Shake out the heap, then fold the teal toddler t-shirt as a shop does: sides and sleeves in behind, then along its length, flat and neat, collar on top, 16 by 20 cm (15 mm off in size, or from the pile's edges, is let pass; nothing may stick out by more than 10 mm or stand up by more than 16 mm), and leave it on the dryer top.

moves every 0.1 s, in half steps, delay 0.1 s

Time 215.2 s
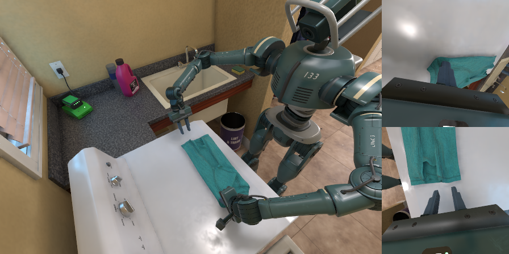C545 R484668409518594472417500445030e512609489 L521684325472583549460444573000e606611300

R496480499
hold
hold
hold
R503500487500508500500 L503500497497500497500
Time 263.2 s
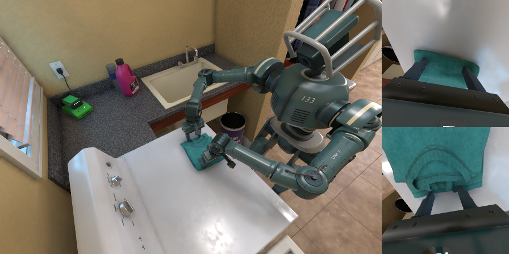C545 R494685411498600503413500451057e515634481 L514683373485595527412500452086e584634315

R497504505
hold
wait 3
R497506503
R497504505
R497504505
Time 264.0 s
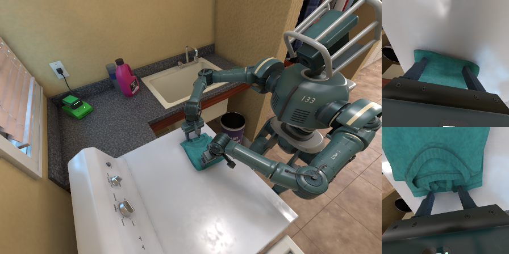C545 R494685411498600503413500451057e516634482 L514683373485595527412500452086e584634315

R497504505
R495504505
hold
hold
hold
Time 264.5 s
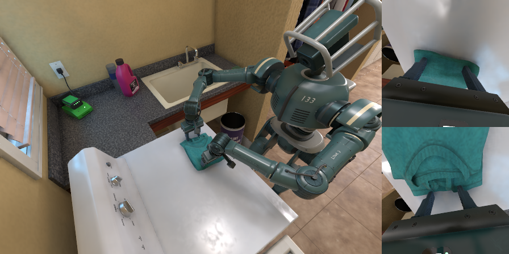C545 R493685412498600503413500451057e516634482 L514683373485595527412500452086e584634315

R500504500
R503504495 L500510500
R505504493
R504502491
R503494493498500498500
R500486498495500497500
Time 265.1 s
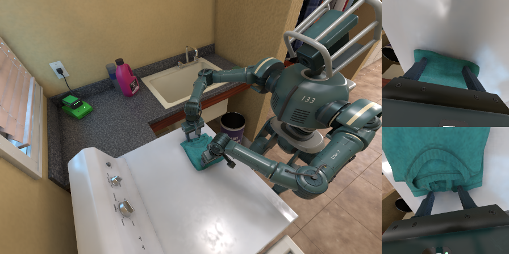C545 R494685410498600503413500451057e515634481 L514683373486595527412500452086e584634315

R498478500492502494500
R500474498490502492508
R503472493488500492500
R504474491486500493509
R507474484484500491500
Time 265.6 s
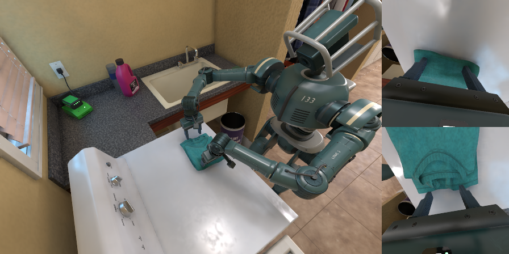C545 R495678409504600493412500452072e516632484 L514683373486595527412500452086e584634315

R512476479483500489508
R513482475483500489500
R514488472484500491504 L500510500500500500500
R517494467484500491500
R520500463484500491503
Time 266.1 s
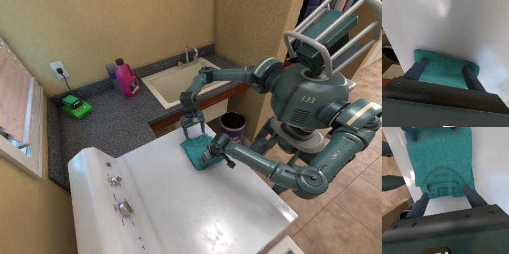C545 R499673402513597477412500452084e516633484 L514683373485595527412500452086e584634315

R523502458483500489500
R524504453483500489504
R524506451484500491500
R524506453486500493503
R522506462488500494500
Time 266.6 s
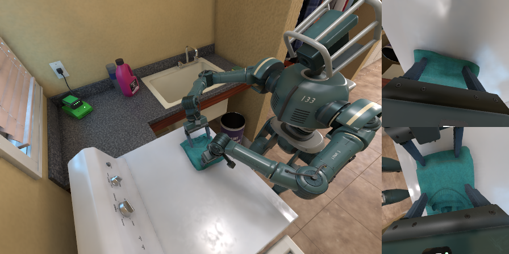C545 R505674390520591463412500452094e516637481 L514683373485595527412500452086e584634315

R516508470493500495500
R512514479
R509518484
R506520488
R504522491
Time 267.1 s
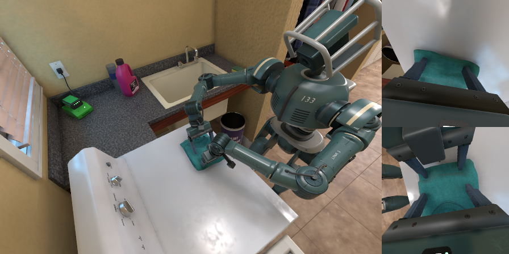C545 R508678384522589461412500452094e516640478 L514683373485595527412500452086e584634315

R503520493
R501516496
R498510500
R495506507
R491504514
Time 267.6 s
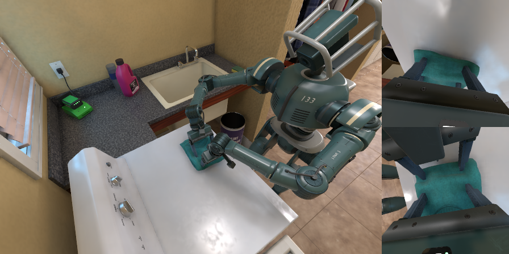C545 R509681384522589461412501452094e516642477 L514683373485595527412500452086e584634315

R489502517
R489502517
R489502517
R490500519
R488500521
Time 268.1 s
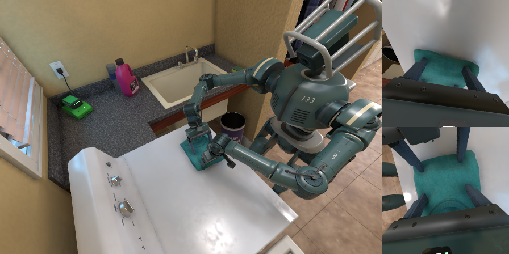C545 R506682388522589460412500452094e517641481 L514683373485595527412500452086e584634315

R486502522
R486502522
R488502521
R486502522
R486502522
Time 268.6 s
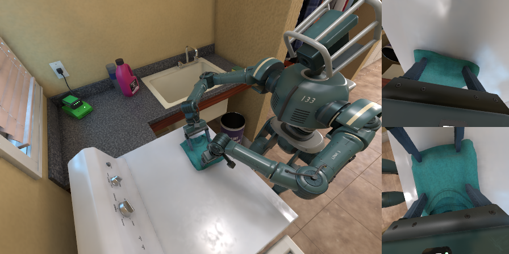C545 R503682394522589460412500452094e518641486 L514683373485595527412500452086e584634315

R488502519
R488502519
R488502519
R488502519
R490504519
